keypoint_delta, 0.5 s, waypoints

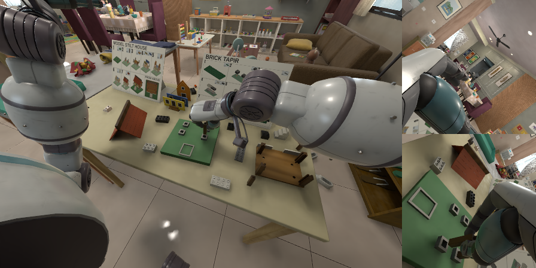R 18 356 370, 7 90 44, -94 -9 33, 0, tips 21 46 153, 24 73 154, 9 56 79. L -370 18 559, 31 -4 95, 94 17 -30, 119, tips 21 13 152, 30 -130 154, 6 -130 154. Base. Head 34 48. Camera 456, 0 74 67, 100 0 0

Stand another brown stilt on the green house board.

R497515502502500498503501499t501513496i502488496m500499501 L500500500
